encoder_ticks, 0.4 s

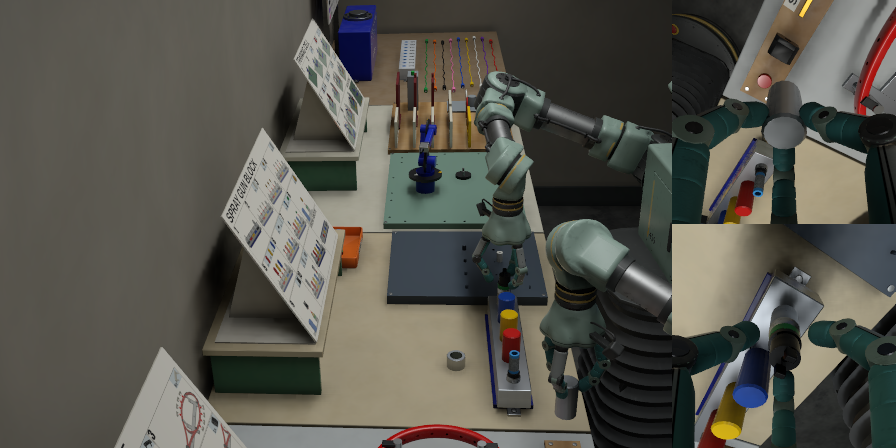R joints 113 19 -102 114 -100 93 68, 399 -32 95, 0 0 -100, -100 9 0, 42, tips 0 -29 147, 25 15 147, -25 14 146. L joints 121 74 -96 110 -128 140 40, 380 422 172, 0 0 -100, 57 82 0, 26, tips 0 21 146, 18 -10 146, -18 -10 146. Torso joints 298. Base. Camera 693 1539 1037, 2 -89 -46, -100 0 -5
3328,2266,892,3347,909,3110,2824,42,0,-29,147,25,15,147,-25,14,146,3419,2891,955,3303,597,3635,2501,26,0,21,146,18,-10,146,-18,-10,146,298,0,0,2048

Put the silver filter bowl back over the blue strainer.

3375,2249,913,3288,954,3154,2742,42,0,-28,147,25,15,147,-25,14,146,3420,2891,955,3303,597,3635,2500,11,1,6,139,-3,0,135,3,1,134,298,0,0,2048
